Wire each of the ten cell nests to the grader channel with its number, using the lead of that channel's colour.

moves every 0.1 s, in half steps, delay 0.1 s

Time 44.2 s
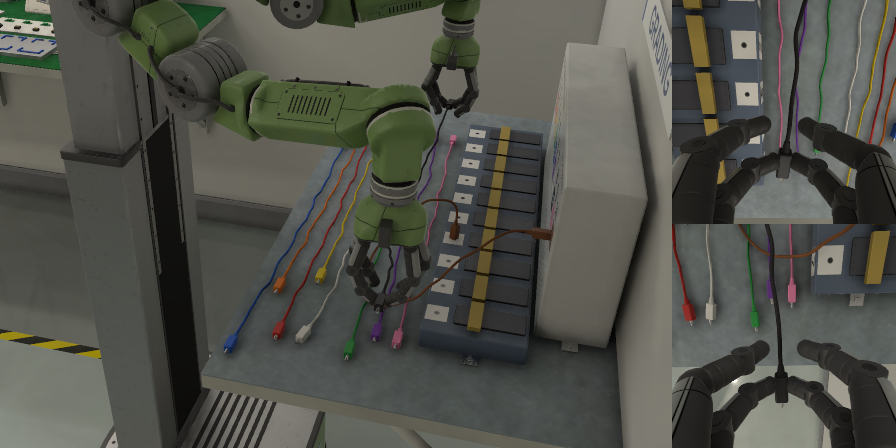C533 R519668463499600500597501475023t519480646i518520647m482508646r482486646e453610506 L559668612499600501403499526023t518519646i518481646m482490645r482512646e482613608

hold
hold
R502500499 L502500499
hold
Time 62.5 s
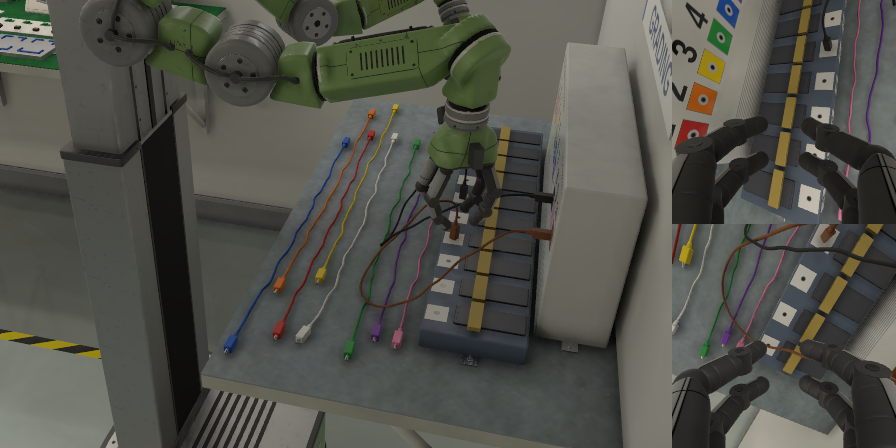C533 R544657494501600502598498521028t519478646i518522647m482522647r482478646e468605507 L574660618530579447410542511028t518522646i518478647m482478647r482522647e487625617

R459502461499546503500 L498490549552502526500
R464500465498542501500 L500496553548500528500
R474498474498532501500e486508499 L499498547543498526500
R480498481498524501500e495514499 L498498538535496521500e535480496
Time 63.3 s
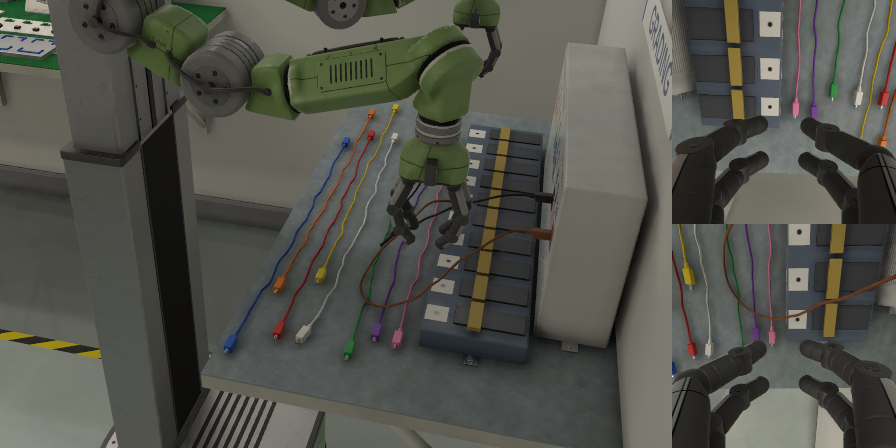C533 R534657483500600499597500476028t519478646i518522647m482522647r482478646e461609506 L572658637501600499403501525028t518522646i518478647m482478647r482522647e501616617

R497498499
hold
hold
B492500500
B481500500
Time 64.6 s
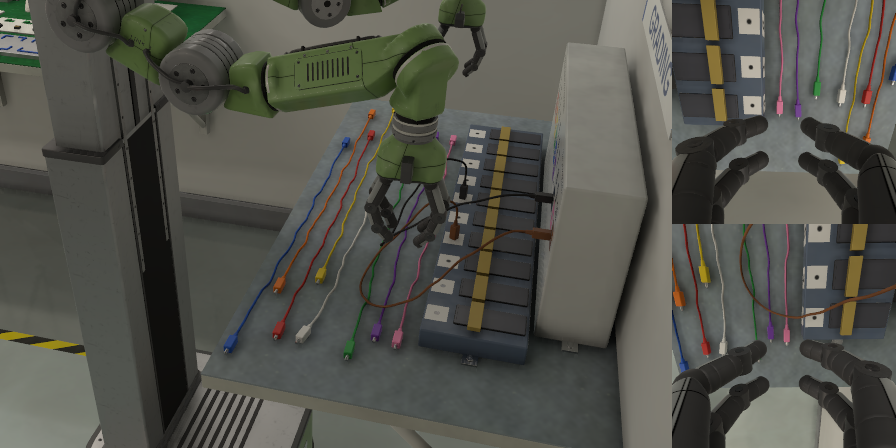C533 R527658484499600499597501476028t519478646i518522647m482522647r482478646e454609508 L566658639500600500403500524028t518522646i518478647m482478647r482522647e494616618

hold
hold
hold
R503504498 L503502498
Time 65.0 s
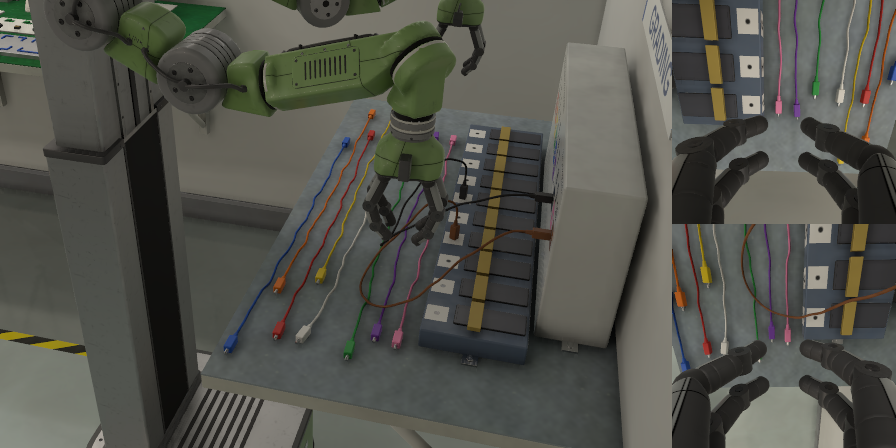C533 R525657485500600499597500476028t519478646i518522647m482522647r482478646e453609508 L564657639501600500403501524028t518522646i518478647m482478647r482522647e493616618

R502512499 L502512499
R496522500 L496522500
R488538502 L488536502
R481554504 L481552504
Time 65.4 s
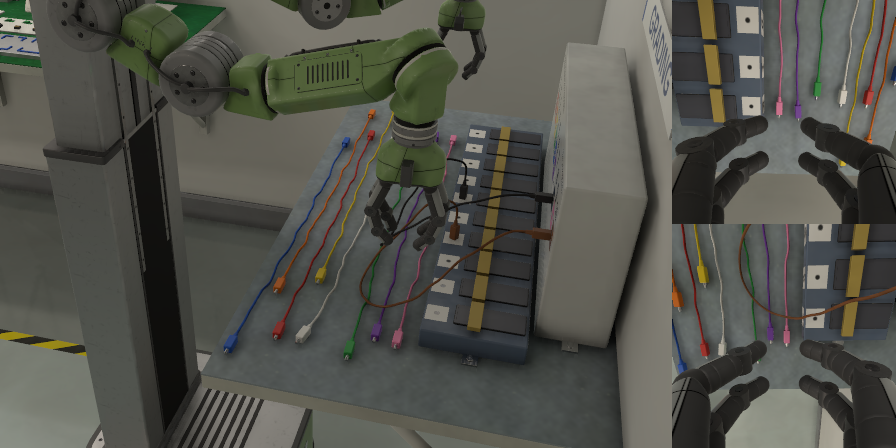C533 R526660485499600499597500476028t519478646i518522647m482522647r482478646e453610508 L565660639500600500403500525028t518522646i518478647m482478647r482522647e493617618

R480568505 L480568505
R481578504 L481576504
R486580503 L483578503
R486578503 L485574502
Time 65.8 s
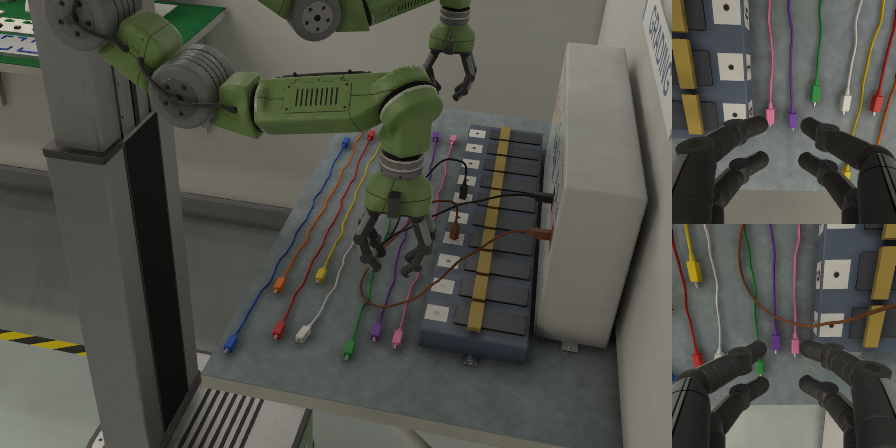C533 R522674486499600499597500476028t519478646i518522647m482522647r482478646e449616509 L561674640500600500403500524028t518522646i518478647m482478647r482522647e488624618

R486566503 L488560502502500499500
R488550502 L489544501
R491530500 L491524500
R494514501 L494510501500500500500
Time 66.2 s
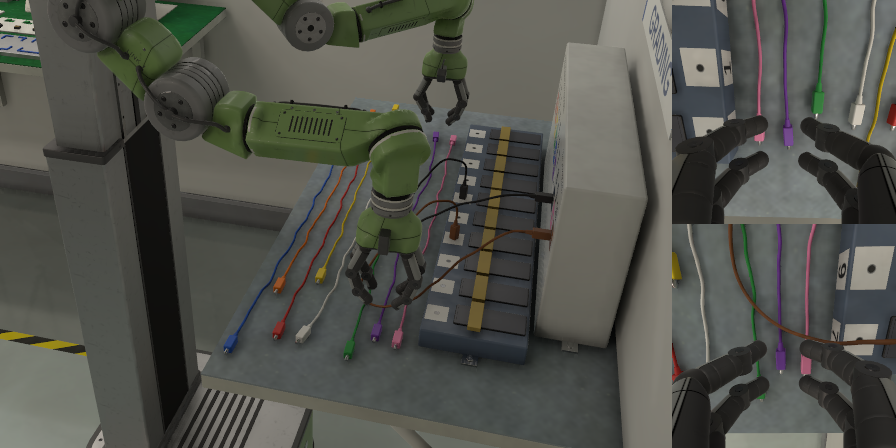C533 R520688486499600499597501476028t519478646i518522647m482522647r482478646e447620510 L559688641500600501403500525028t518522646i518478647m482478647r482522647e485628617

R497504502
R498502501
hold
hold
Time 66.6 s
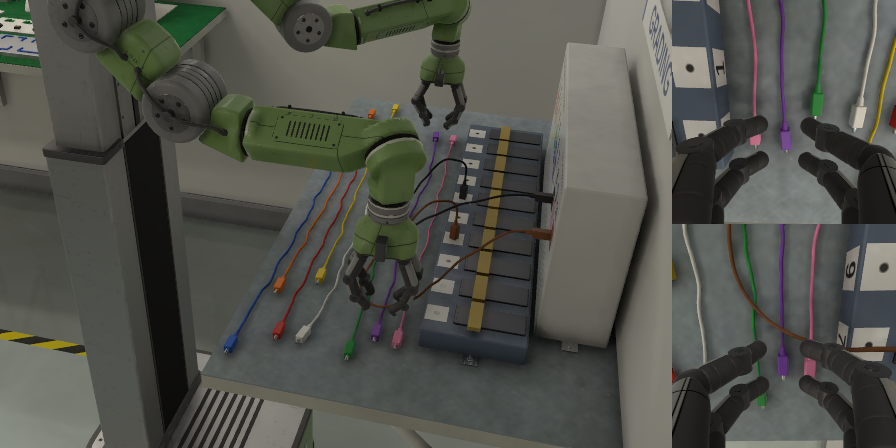C533 R520691486499600499597500476028t519478646i518522647m482522647r482478646e446621510 L558689641500600501403500525028t518522646i518478647m482478647r482522647e485628617

R496510500t500502500i500499500m500499500r500502500 L497514499500496500500
R492524502t500505498i500492497m500491497r500507498 L497528499500490500500
R492532502502500499500t500501500i500499500m500499500r500501500 L496538500502488499500
R494534501 L497540499502488499500
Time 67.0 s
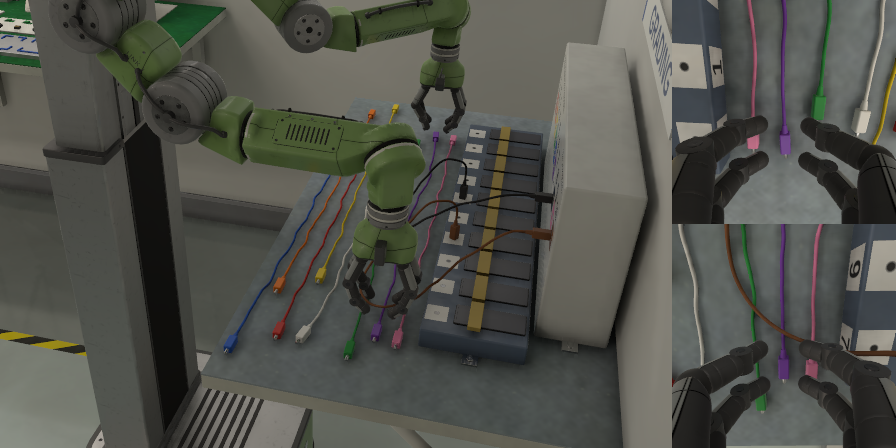C533 R519693487499600499597500476024t519480646i518520646m482519646r482480646e446622510 L558692641500600501402499521028t518522646i518478647m482478647r482522647e485628617

R494532501 L496536498500492500500
R496526500 L497526499
R497518499 L497518499
R497512499 L498512501
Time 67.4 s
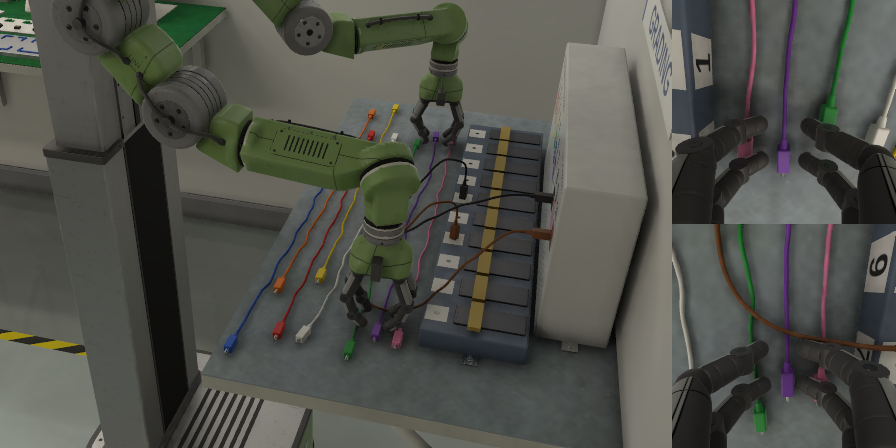C533 R518700487500600500597500476025t519479646i518520646m482520647r482480646e446623510 L558700641499600501401499515028t518522646i518478647m482478647r482522647e485629617

R498506501
Lm500497501
Rm500504501 L499502498500500500500
Lm500496501
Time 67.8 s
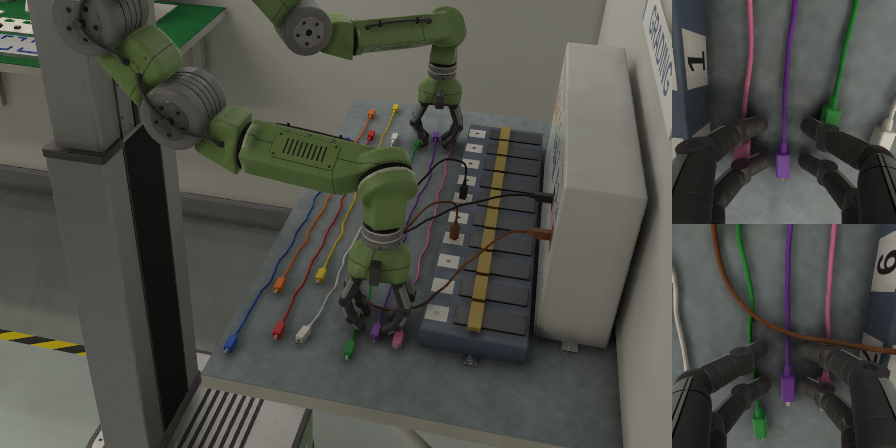C533 R518701487500600500597500476025t519479646i518520646m482518646r482480646e446624510 L558701641500600501401500515028t518522646i518478646m482480646r482522647e485630617

hold
Rt500504500i500496500m500498500r500503500 Lt500497501i500504501m500502501r500495500
Rm500497500r500504500 Lt500496501i500505501m500503501
Rt500505500i500495500m500496500 Lt500496500i500505500m500504500r500494500
Rt500505500i500495500m500496500r500504500 Lt500494500i500506500m500505500r500494500
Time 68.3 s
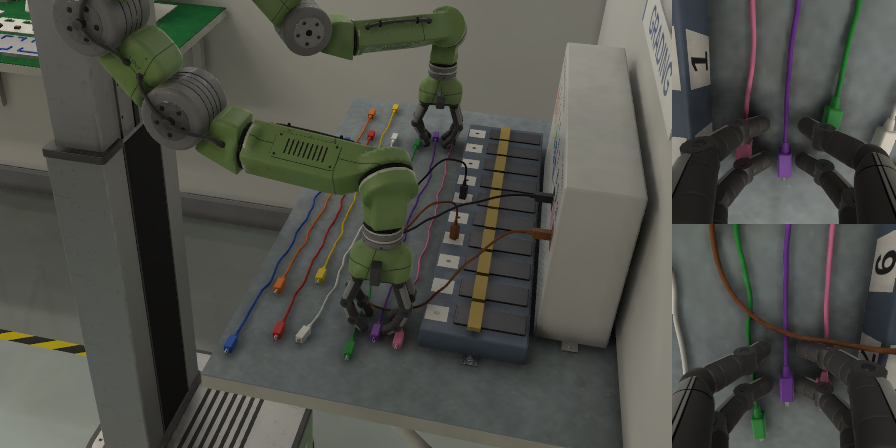C533 R518701487500600500597500476020t519483646i518518646m482516646r482482646e446624510 L559701641501600501401501515022t518519647i518480647m482483647r482518647e485630617

Ri500495500r500504500 Lt500494500i500507500m500505500r500494500
Rt500505500i500495500m500496500r500504500 Lt500495500m500505500r500494500
Rt500505500i500494499r500504500 Lt500494500i500507499m500505500r500494500
Rt500505500i500494499m500501500r500499500 Lt500494500i500508499m500501500r500499500
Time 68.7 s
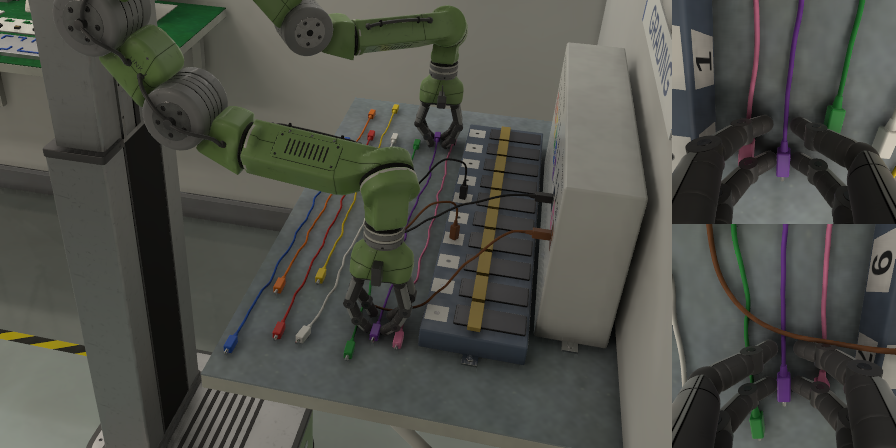C533 R519701487500600500597499476012t519488647i518516647m482513646r482486646e446624510 L559701641501600501401501515013t518512647i518483648m482487647r482513648e485630617

Rt500505500i500494500m500501500r500499500 Lt500495500i500508499r500500499
Rt500505500i500495500 Lt500494500i500506500m500501499
Rt500505500i500495500 Lt500494500i500506500
Rt500505500i500494500 Lt500494499i500507499
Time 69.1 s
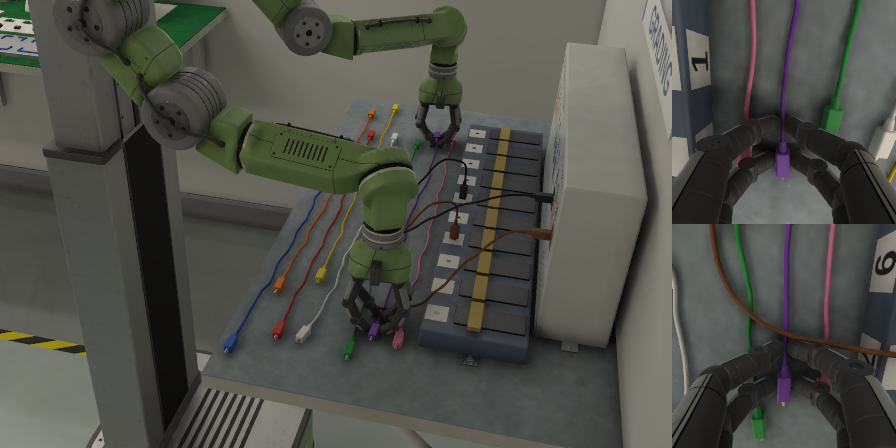C533 R518701487500600500597500476001t519494647i518511647m482514647r482485646e446624510 L559701641501600501401501515000t518506648i518490648m482486647r482513647e485630617

Rt500506499 Li500508499
Ri500493499 Lt500492496i500511495m500509497r500491497
Rt500507497i500491496m500495498r500505498 Lt500475485i500534479m500532482r500469482
Rt500523486i500468481m500472485r500528485 Lt500463471i500549458m500547463r500453463
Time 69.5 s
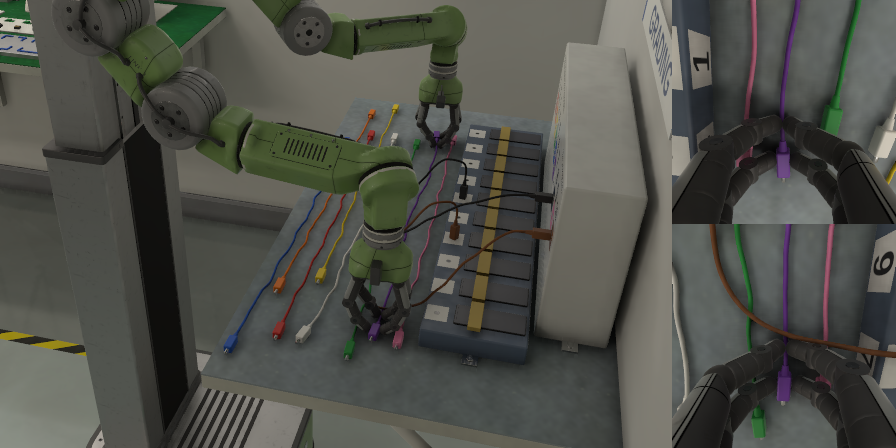C533 R518701487500600500597500476000t519494648i518510648m482514647r482485646e446624510 L559701641501600501401501515000t518505648i518490648m482487647r482512647e485630617

Rt500536473i500452460m500455467r500545467 Lt500458464i500554446m500552453r500449453
Rt500541465i500446447m500450456r500550457 Lt501462467i500550450m500551454r500450455
Ri500447449 Li500550451
R496498500m500451457r500548458 L497496499
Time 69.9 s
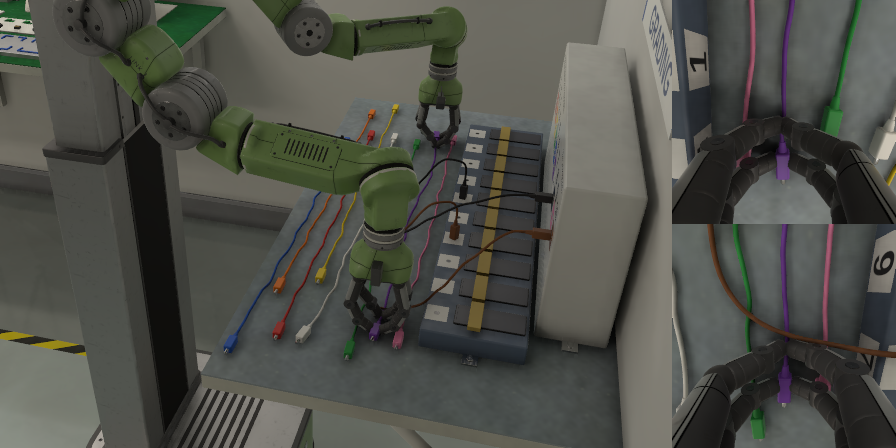C533 R519701487500600500597500476000t519497647i518508647m482511645r482490644e446624510 L558701641500600501401500515000t518501646i518494646m482488646r482510645e485630617

R496496500t500539467r500548459
L497496499
hold
hold
hold
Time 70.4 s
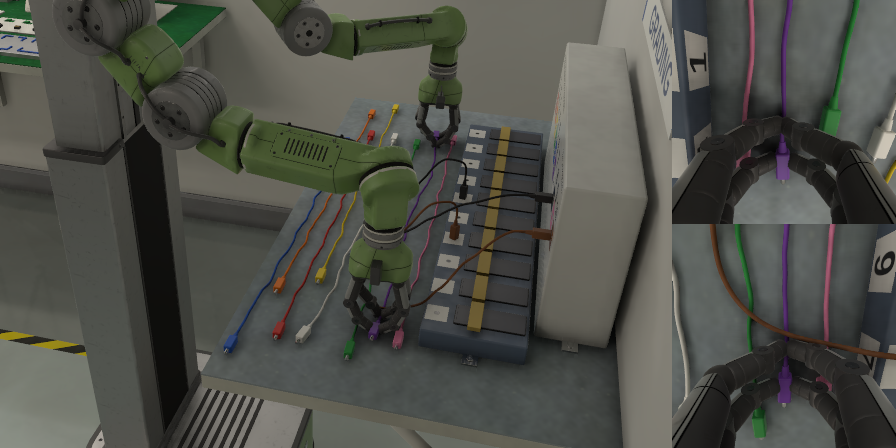C533 R518701487500600500597500476000t519497646i518508647m482511645r482490644e446624510 L558701641500600501401500515000t518502646i518493646m482488646r482510645e485630617

Rt500523484i500463473
Rt500488499i500501497
Rt500484500i500511500
hold
hold
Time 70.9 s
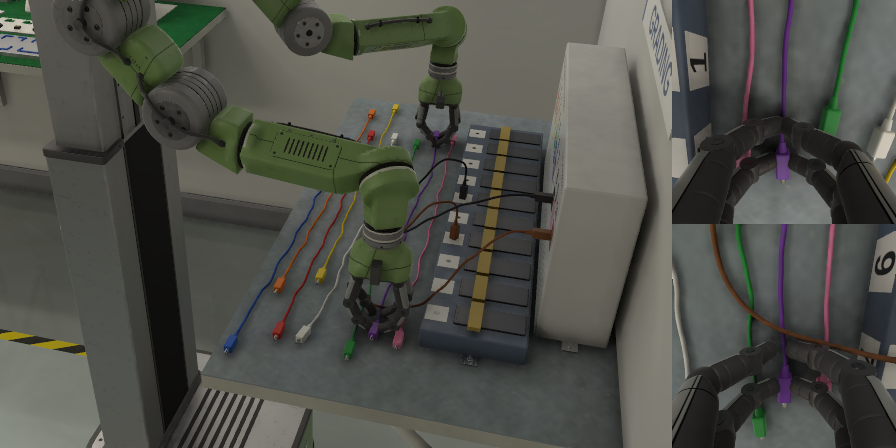C533 R518701487500600500597500476012t518485646i518513645m482511645r482490644e446624510 L558701641500600501401500515000t518502646i518493646m482488646r482510645e485630617

hold
hold
hold
Lt500462468
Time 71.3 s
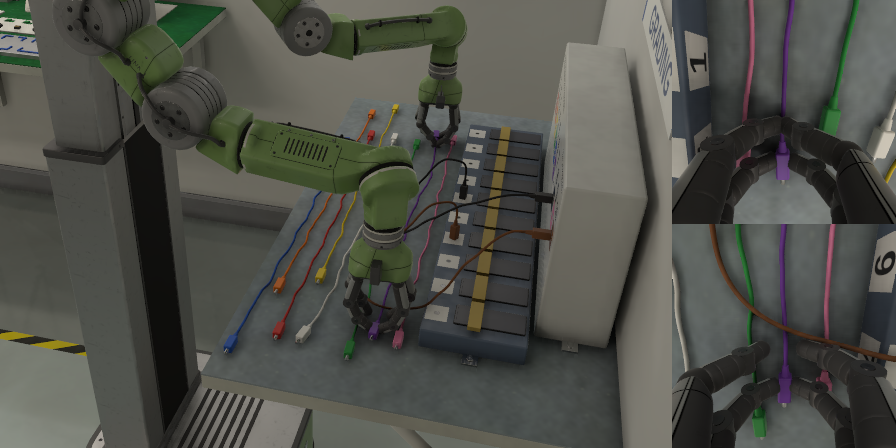C533 R518701487500600500597500476022t519481646i518519647m482511645r482490644e446624510 L558701641500600501401500515000t518502646i518493646m482488646r482510645e485630617

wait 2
Lt500491492i500522486
Lt500518501i500488501
hold
Li500487502
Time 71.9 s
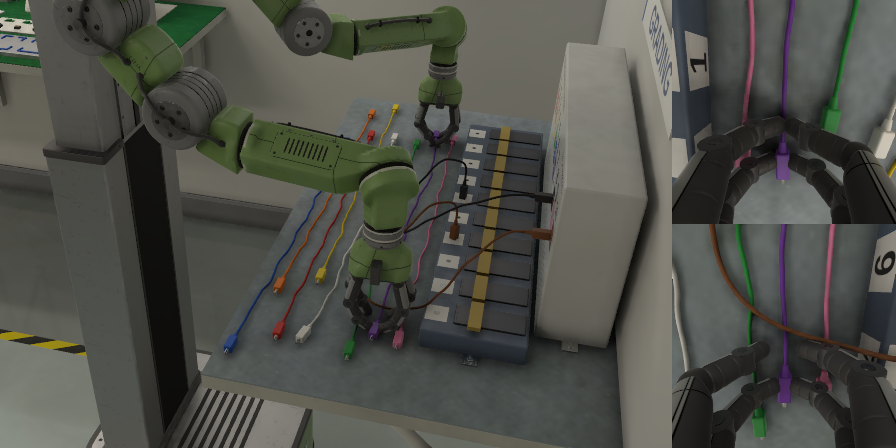C533 R518701487500600500597500476022t519481646i518519647m482511645r482490644e446624510 L558701641500600501401500515003t518511646i518492645m482488646r482510645e485630617

Lm500551455
Li500497500
hold
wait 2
R498484501 L497482499
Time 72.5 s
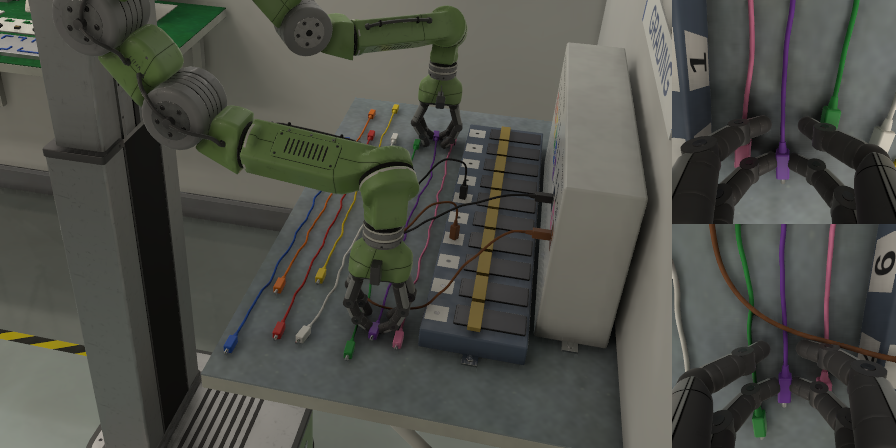C533 R518701487500600500597500476022t519481646i518519647m482511645r482490644e446624510 L558701641500600501401500515023t518520647i518481647m482488646r482510645e485630617

R499466503 L498464497
R500442504 L498442497
R500424504 L494424494
R499412505 L496412493
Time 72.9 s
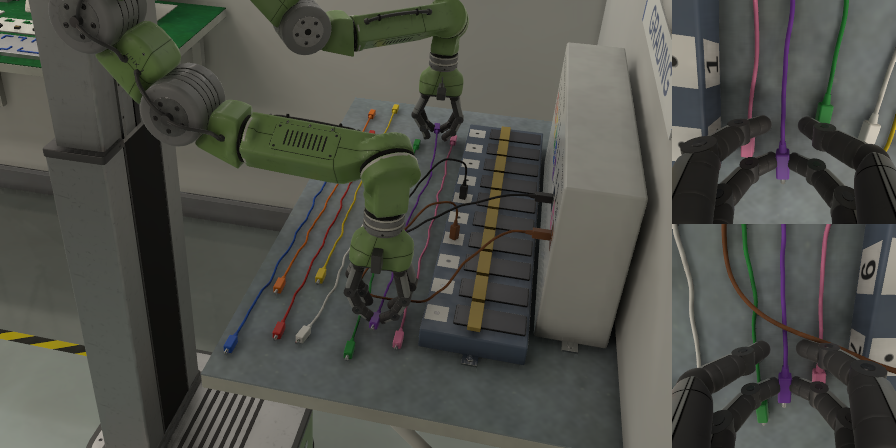C533 R519694488500600500597500476022t519481646i518519647m482511645r482490644e445622511 L558694640500600501401500515023t518520647i518481647m482488646r482510645e484629616

R499410505 L496410493e507486501
R500416504e506478499 L497414495e507492501
R500426504 L500424496
R500448504 L500448496
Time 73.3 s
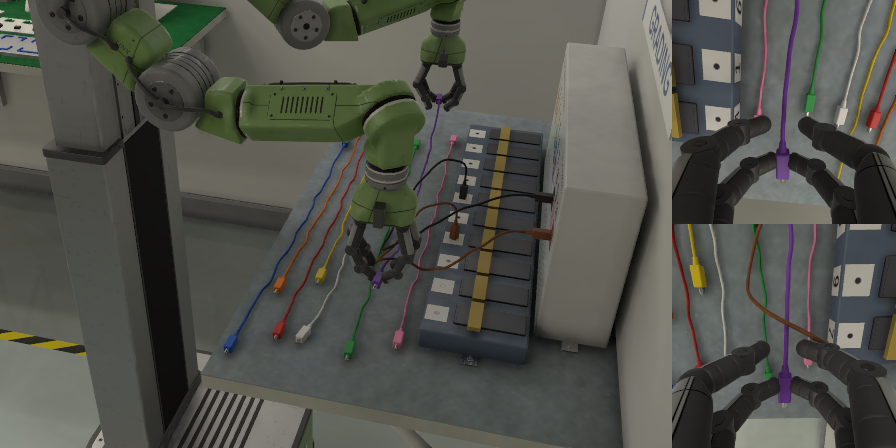C533 R519676489501600500597499476022t519481646i518519647m482511645r482490644e444616511 L557676639501600501401501515023t518520647i518481647m482488646r482510645e484626616

R501470502 L498470497
R500486500 L497486499
hold
hold
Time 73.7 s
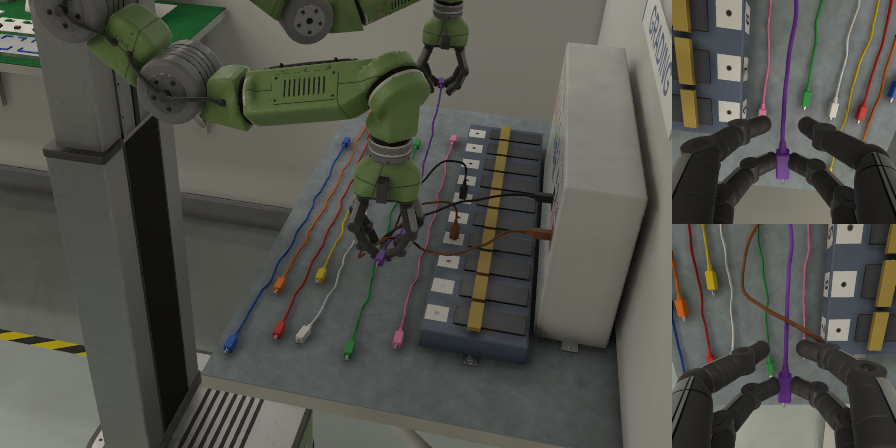C533 R519668489500600500597500476022t519481646i518519647m482511645r482490644e445614511 L558668638500600501401500516023t518520647i518481647m482488646r482510645e485624616

R497500499
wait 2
B503500500
B512500500
B520500500
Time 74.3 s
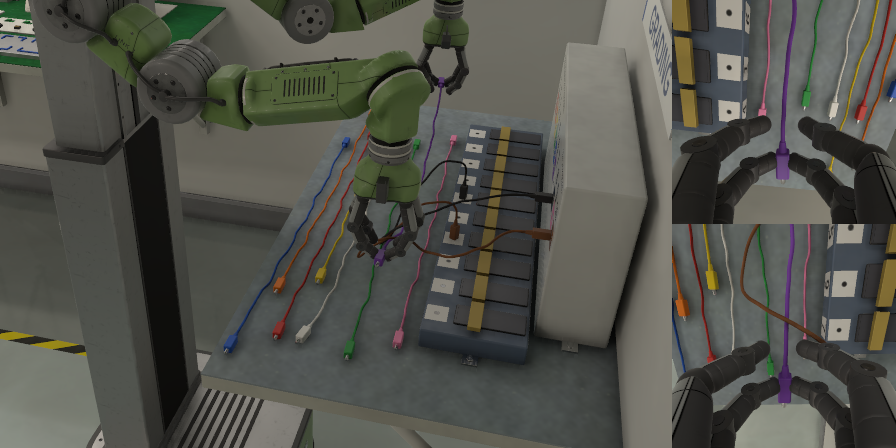C533 R519668489500600500597500476022t519481646i518519647m482511645r482490644e446614511 L558668638500600501401500515023t518520647i518481647m482488646r482510645e486623616

L505502497 B521500500
B513500500
hold
hold
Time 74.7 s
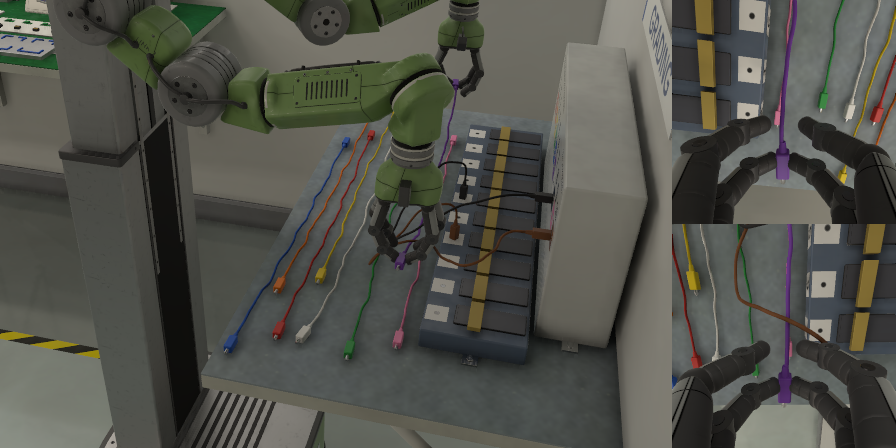C533 R528668487499600500597501476022t519481646i518519647m482511645r482490644e453614509 L566669636500600501401500515023t518520647i518481647m482488646r482510645e493623615

hold
hold
hold
hold
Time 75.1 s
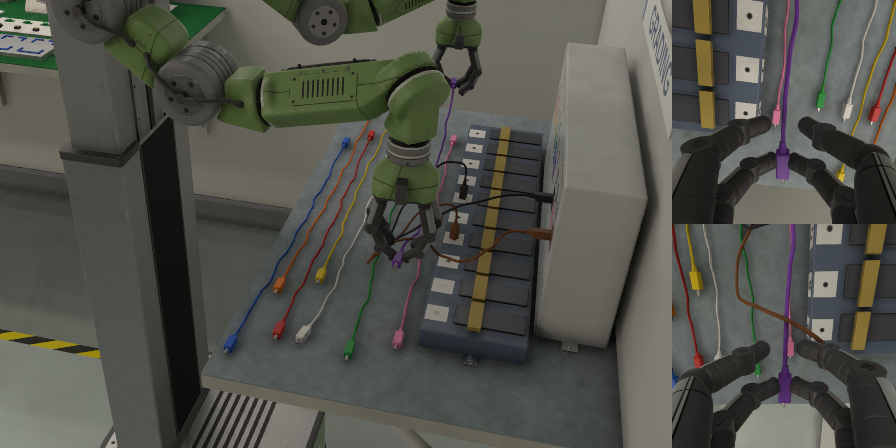C533 R525667488500600500597500476022t519481646i518519647m482511645r482490644e452614509 L564667637501600501401501515023t518520647i518481647m482488646r482510645e492624615

hold
hold
hold
hold
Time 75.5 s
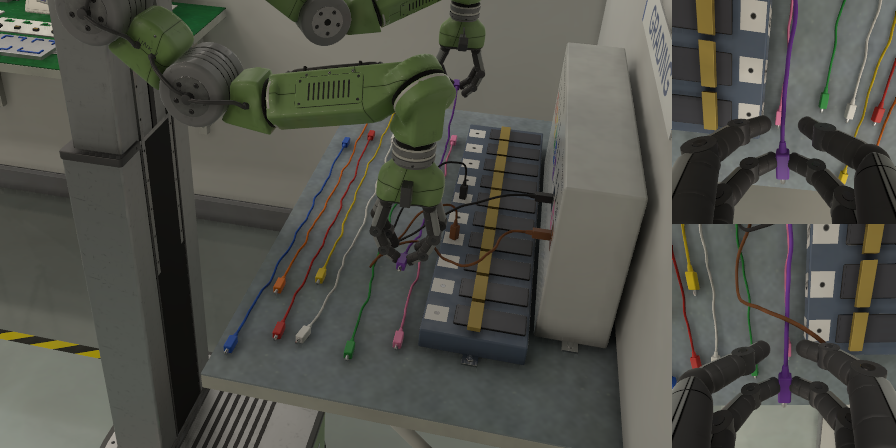C533 R527668487500600500597500476022t519481646i518519647m482511645r482490644e453614509 L566668636500600501401500515023t518520647i518481647m482488646r482510645e493623615

hold
hold
R506498506500496500500 L502496492498502497500
R511494512499492498500 L504492482494502494500
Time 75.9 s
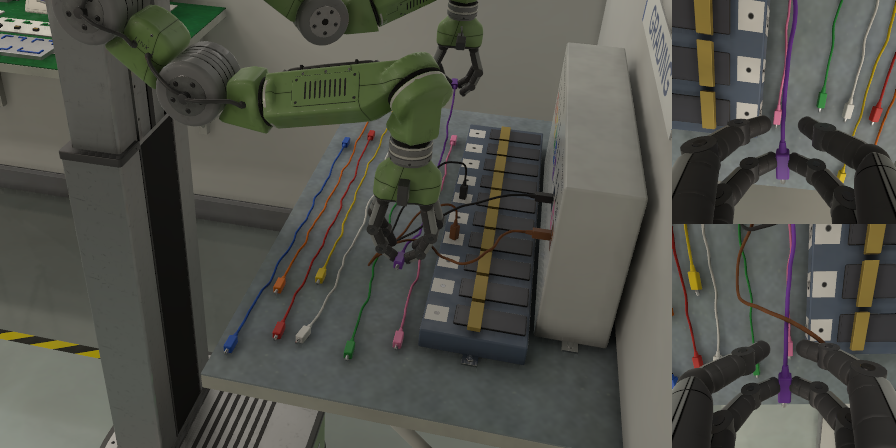C533 R526668488500600500597500476022t519481646i518519647m482511645r482490644e453614509 L565668637500600501401500515023t518520647i518481647m482488646r482510645e493624615

R524486514499484494500 L511486475488502486500
R537478513498478492500 L522478469478502478500
R554472511497472490500 L539472464469502474500
R568468507498468488500 L554470462463502471500
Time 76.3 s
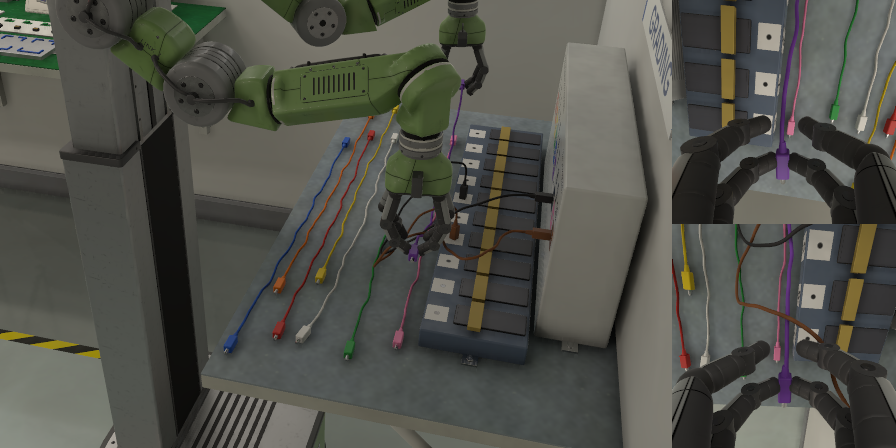C533 R532665490503600499599497487022t519481646i518519647m482511645r482490644e455614509 L568665631510599492402511517023t518520647i518481647m482488646r482510645e491624614

R576470508496466489500 L562472467459502468500
R577472514496464489500 L559478471455500470500
R566478531495460491500 L542486474453496474500
R550484552496456493500 L521496476450492478500
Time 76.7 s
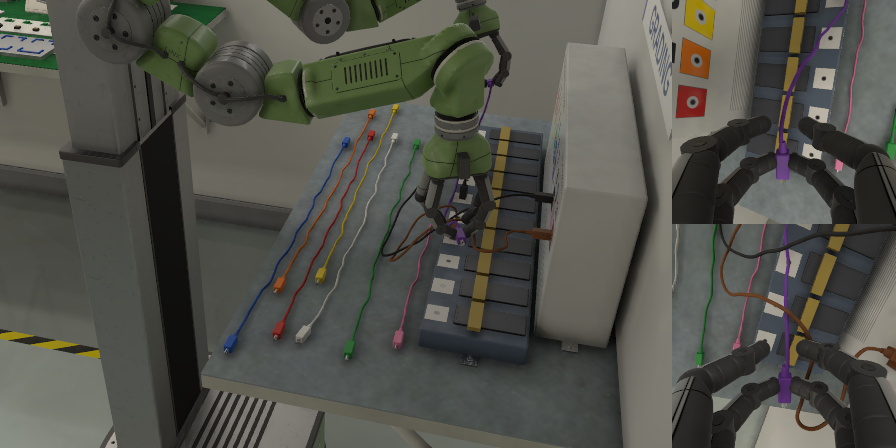C533 R548659493511599498599489512022t519481646i518519647m482511645r482490644e466612507 L581660623530588464407536510023t518520647i518481647m482488646r482510645e493624618

R534490573495452496500 L499506478450488480500
R526494586496448498500 L484512479449484483500
R524496595496446498500 L476514479449480483500
R522500596497448499500 L476516479448478486500
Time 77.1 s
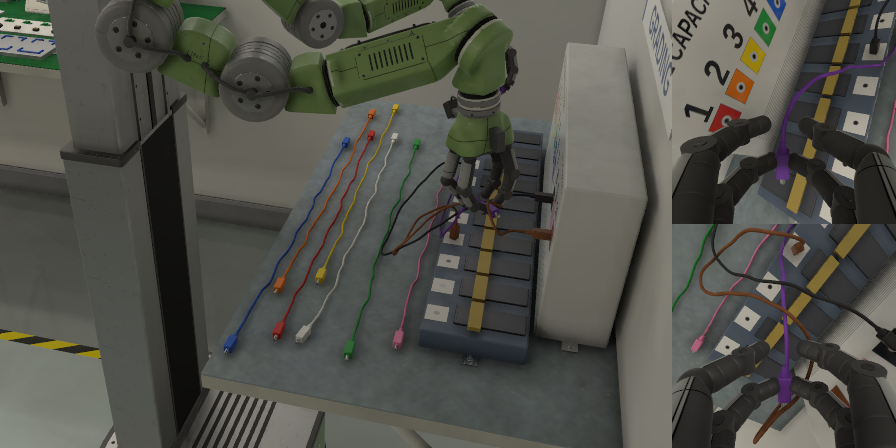C533 R557657507515599499588487547022t519481646i518519647m482511645r482490644e473612510 L584660618546565439414549487023t518520647i518481647m482488646r482510645e488627618

R522500596497448499500 L477518476449478487500
R524500595497448499500 L479520475447478488500
R524502587498452501500e539498528 L476524474448476493500e477512488
R527504579499454503500e546494529 L473526476449472495500
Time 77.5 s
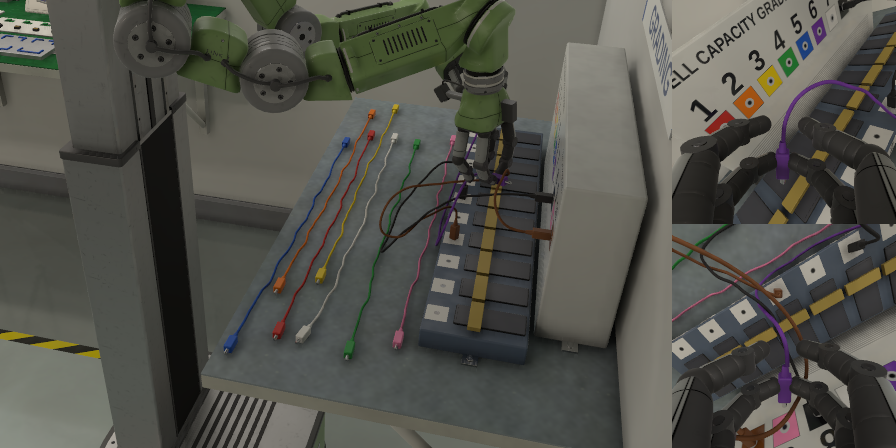C533 R562657529515599502563489577022t519481646i518519647m482511645r482490644e478611516 L580663612562533429423546455023t518520647i518481647m482488646r482510645e478632614

R530506566499458505500e553486528 L470532476451470498500e469514478
R531508551496462509500 L468536477453472502500
R536510539497468511500 L468540477459474505500
R536514528498474513500 L468544477466478508500
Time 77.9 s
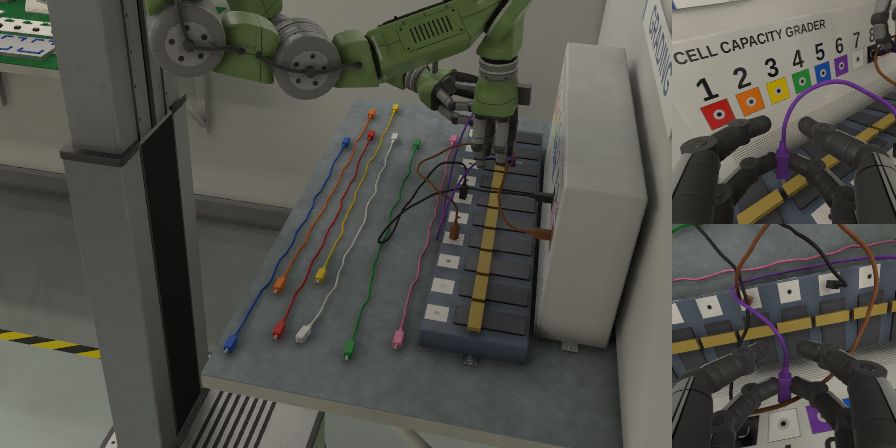C533 R569659544509600503536494593022t519481646i518519647m482511645r482490644e490608523 L575669608576507436436524427023t518520647i518481647m482488646r482510645e469633608

R530512520498482513500 L474536483472484507500
R521508513497488511500 L479526487482490505500
R512504509499492505500 L486514492490494503500
R505500504e509492504 L490508494e490510494
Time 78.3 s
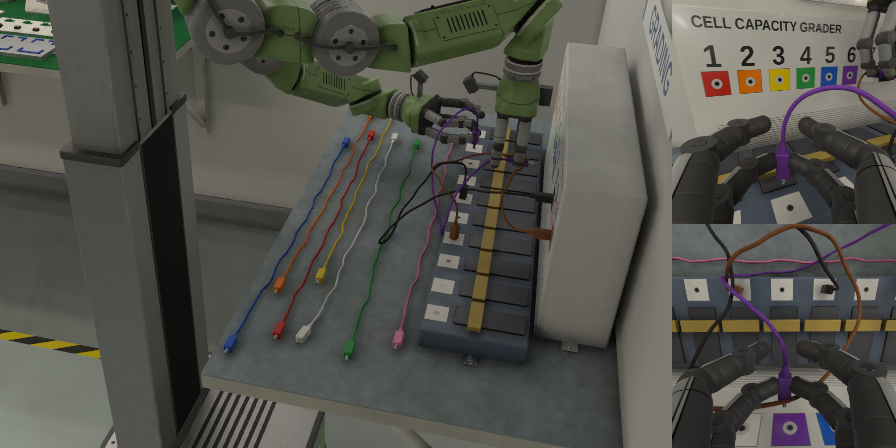C533 R576662549498600501522499598022t519481646i518519647m482511645r482490644e502601527 L570677605584499446446505416023t518520647i518481647m482488646r482510645e463634604

R500498500500500500500e505496501 Le495508496
hold
hold
hold
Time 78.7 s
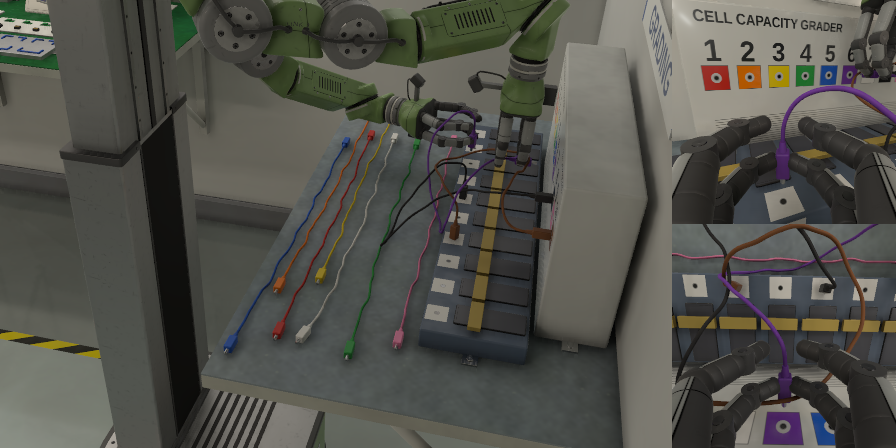C533 R577662549497600501520500598022t519481646i518519647m482511645r482490644e504599528 L569678604585498447447503415023t518520647i518481647m482488646r482510645e462636603

hold
hold
L498508497
L500518496
L501524497500502500500
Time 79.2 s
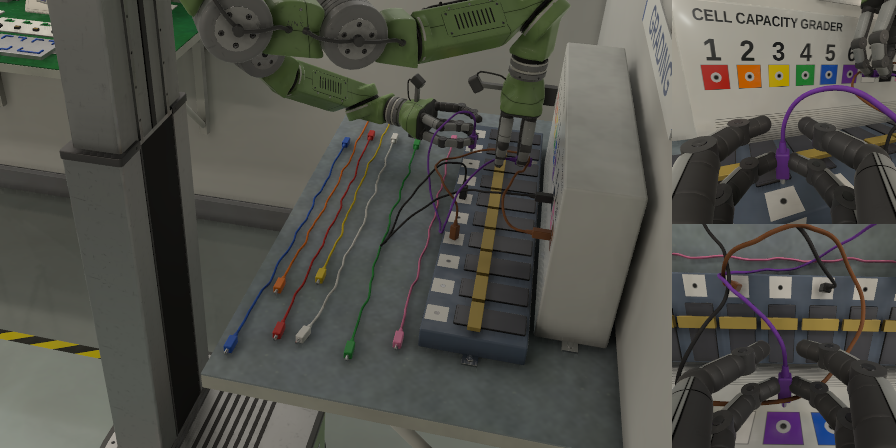C533 R577662549497600501521500598022t519481646i518519647m482511645r482490644e504600528 L569679604584498447447503416023t518520647i518481647m482488646r482510645e463636604

L502524499501502502500
L502520499
L499516498
L497512499
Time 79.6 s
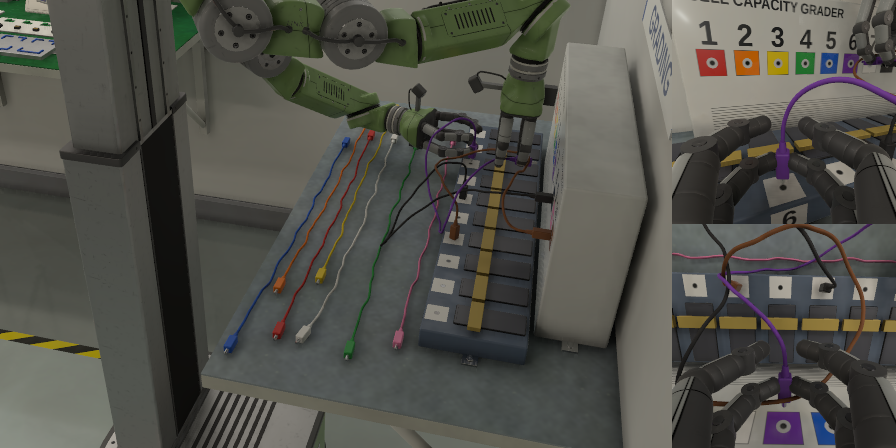C533 R577662549497600501521500598022t519481646i518519647m482511645r482490644e504599528 L570684604584499446446503416023t518520647i518481647m482488646r482510645e466637606

L493510499501500502500
L496512500
R497500499 L497516499502500503500
L496520500
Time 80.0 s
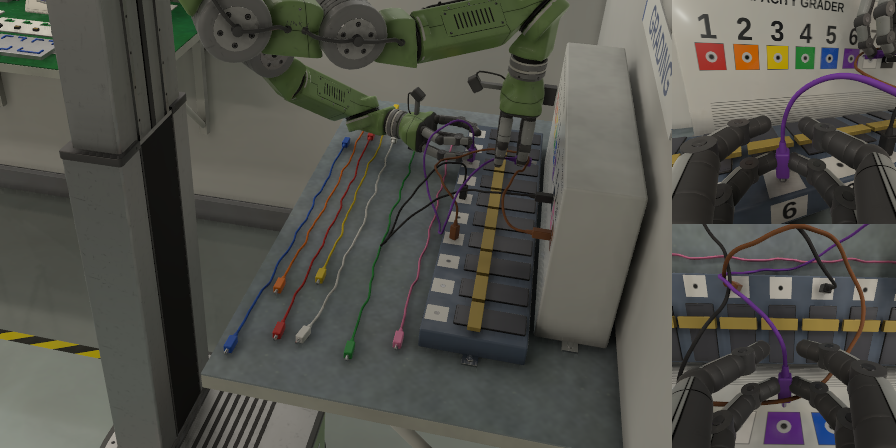C533 R577662549497600501521500598022t519481646i518519647m482511645r482490644e504599528 L570686604584499446446503416023t518520647i518481647m482489646r482510645e467637606

L495522499
hold
L496514498
hold
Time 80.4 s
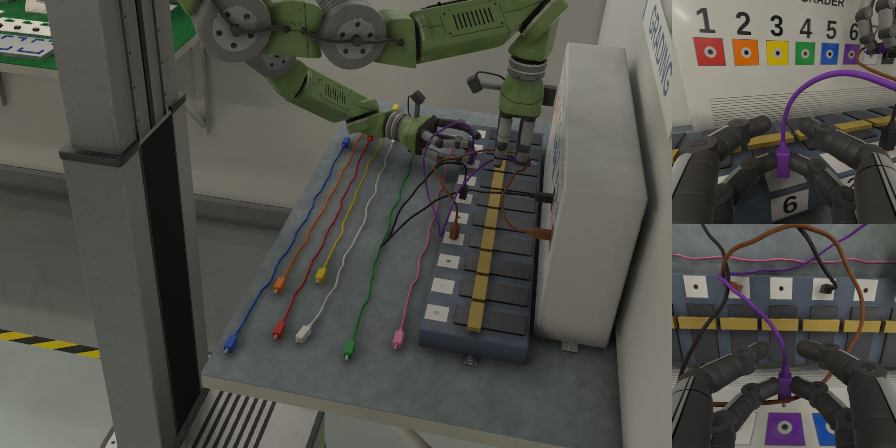C533 R576662549497600501521500598022t519481646i518519647m482511645r482490644e504599528 L570687604584500446446503416023t518520647i518481647m482489646r482510645e468637607

L497512499
L499506498499500503500
L498498497498500501500
L499498498499500498500
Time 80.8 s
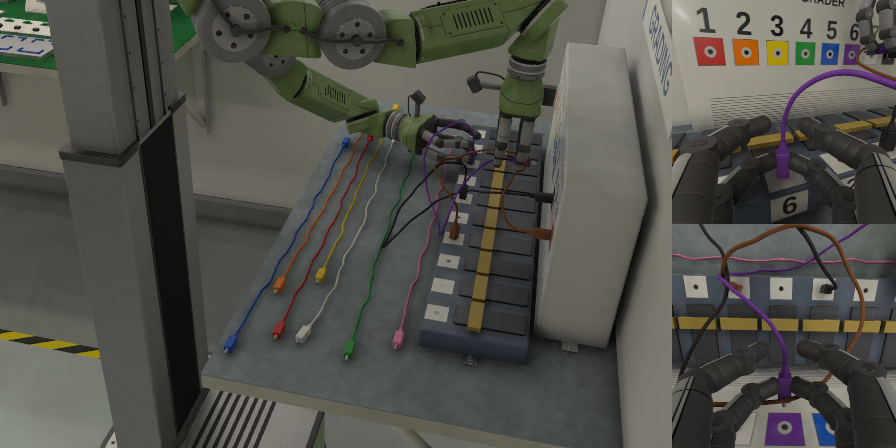C533 R576662549497600501521500598022t519481646i518519647m482511645r482490644e504600528 L570687604584500446446503416023t518520647i518481647m482489646r482510645e468637607

L499498498
hold
hold
hold
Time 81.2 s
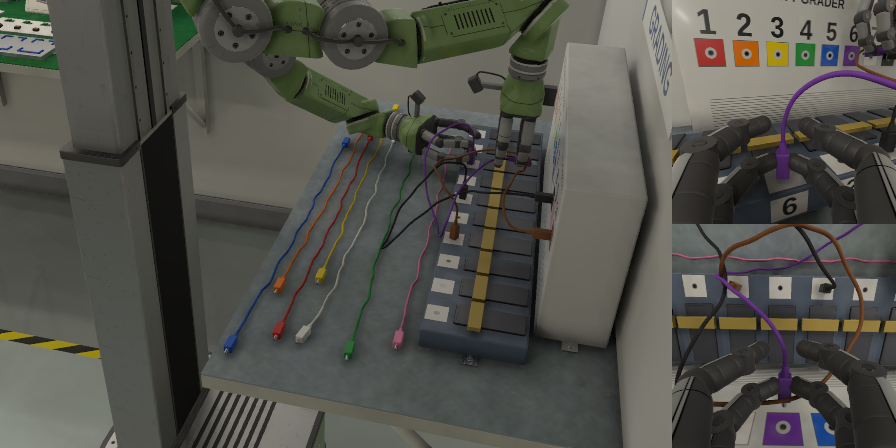C533 R577662549497600501521500598022t519481646i518519647m482511645r482490644e504600528 L570687604584499446446503416023t518520647i518481647m482489646r482510645e468637607

hold
R498498497
hold
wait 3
R507500496 Lm500544467r500457467
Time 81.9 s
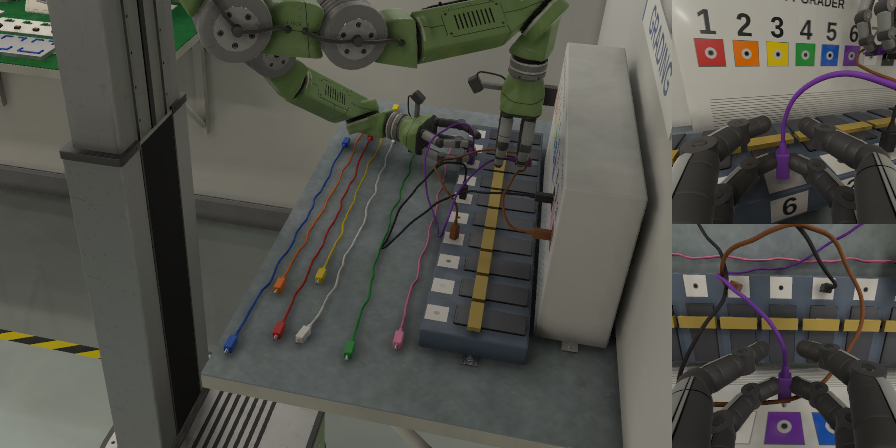C533 R577662549497600501521500598022t519481646i518519647m482511645r482490644e504600528 L570687604584499446446503416023t518520647i518481647m482489646r482510645e468637607

R518502492499500498500 Lm500520491r500480491
R523502492 Lm500500501r500500501
R524504493498500497500 Lt500502500i500498500m500499500r500501500
R520502495 Lt500503500i500497500m500499499r500501499
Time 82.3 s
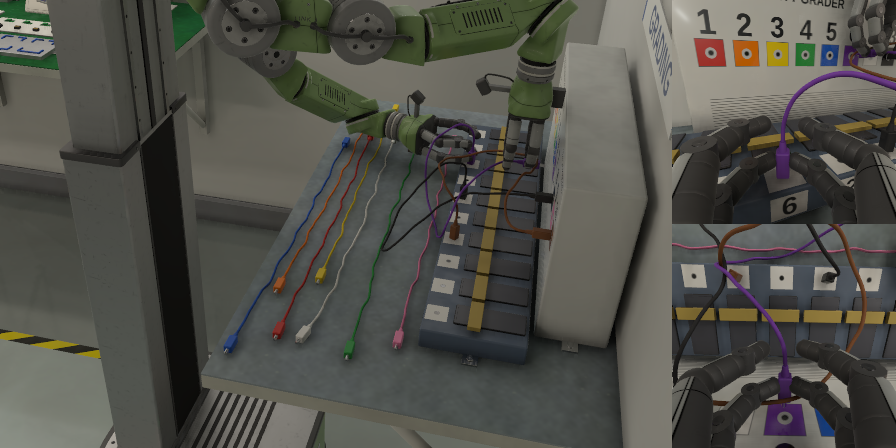C533 R581663548498600500521500598022t519481646i518519647m482511645r482490644e507598528 L570687604584499446446503416023t518520647i518481647m482487647r482512646e468637607

R515500494 Lt500503500i500497500m500499499r500501499
R510498494 Lt500503500i500496500m500497500r500502500
R509498495 Lt500501500i500499500r500502500
R509498495
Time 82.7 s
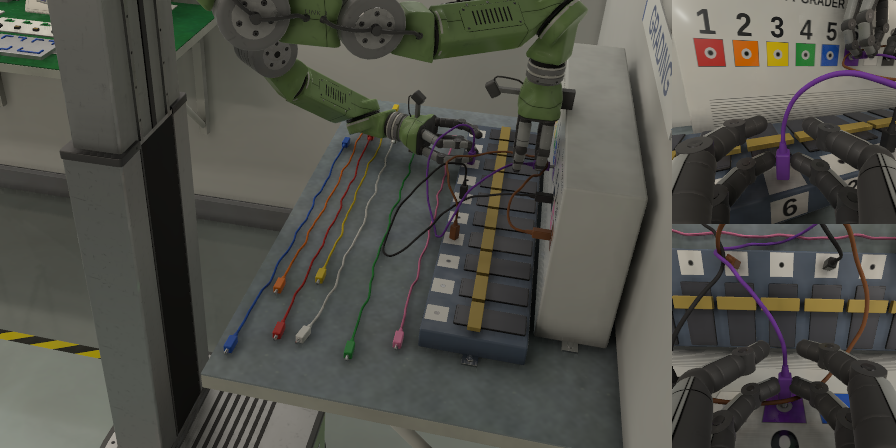C533 R584663547498600500520501598022t519481646i518519647m482511645r482490644e510596528 L570687604584499446446503416031t518523647i518477647m482484646r482514646e468637607

R513498495 Lt500499500i500501500m500495500r500506500
R517498493 Lm500495500r500506501
R518496492 Lr500505501
R515498494 Lt500499500r500503501
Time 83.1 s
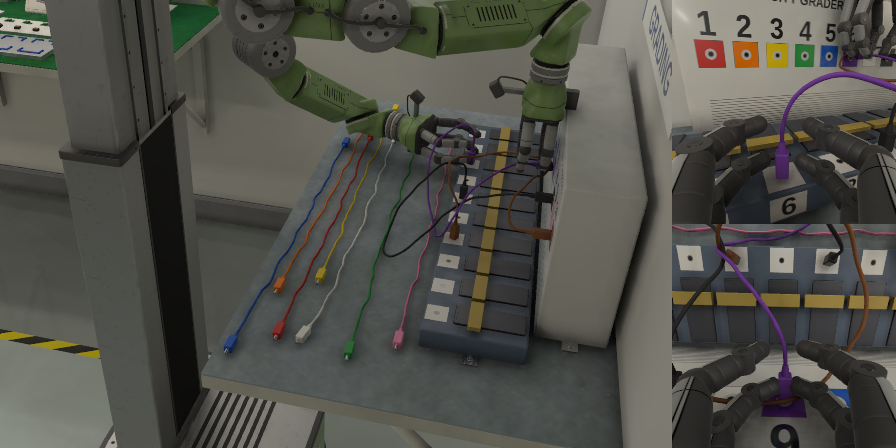C533 R586663547498600500520501598022t519481646i518519647m482511645r482490644e513593528 L569687604584499446446503416029t518523647i518477647m482480646r482519646e468637607

R510500494 Lm500499500r500502500
hold
R509500495
R502500496
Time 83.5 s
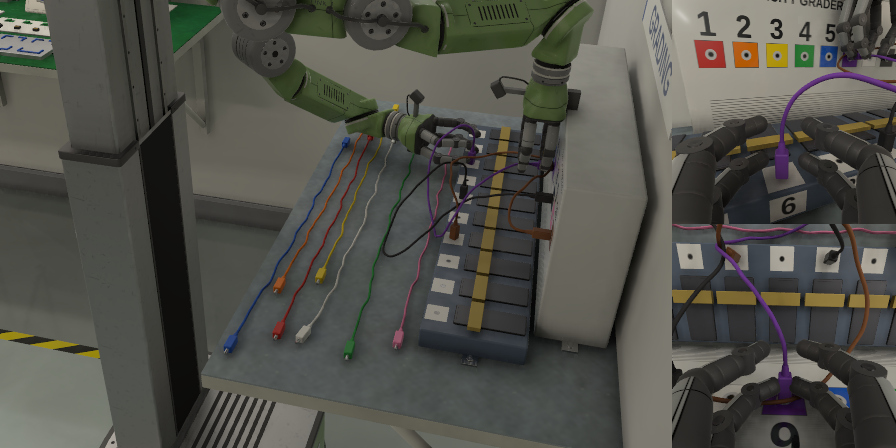C533 R586663547498600500520501598022t519481646i518519647m482511645r482490644e514593528 L569687604584499446446503416029t518522647i518477647m482478646r482522647e468637607

R495498499
R495498499
hold
R495498499
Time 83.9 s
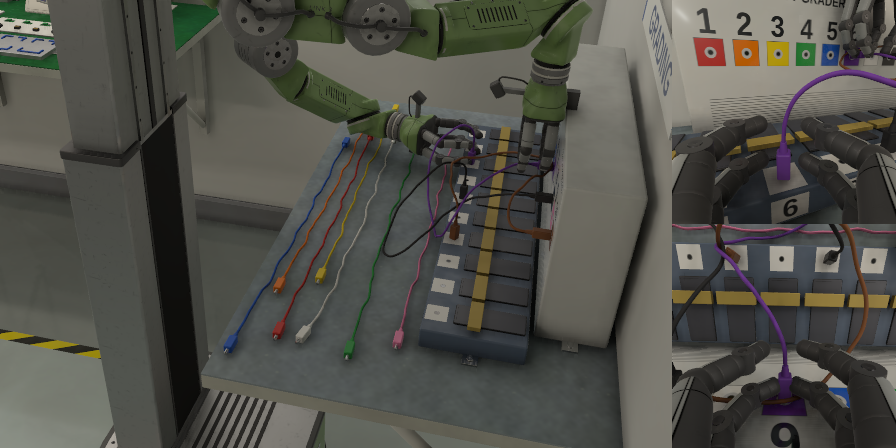C533 R586663547499600500520501598022t519481646i518519647m482511645r482490644e512594528 L570687604584499446446503416028t518522647i518477647m482478646r482522646e468637607

hold
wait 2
R495498499
R493498499
hold
